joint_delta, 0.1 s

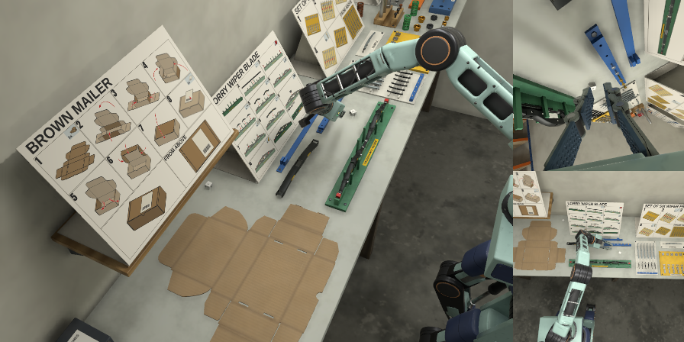R joints 24 61 26 76 -79 70 -36, 619 -287 928, -1 -72 -69, 95 -22 21, 21. Torso joints 401. Base. Camera 257 858 1926, 35 -58 -73, -89 -45 -7

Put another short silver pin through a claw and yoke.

R458553452450428506415500 B500500500
